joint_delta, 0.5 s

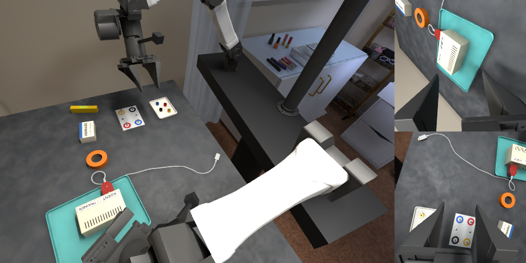R joints 8 35 72 70 58 82, 467 -116 187, -3 53 -85, 96 25 12, 53. L joints -6 52 59 45 56 37, 596 242 112, 39 -52 -76, -45 61 -65, 73. Camera 569 392 601, -33 -56 -76, -92 37 13

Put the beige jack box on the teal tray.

L499500500506500499500
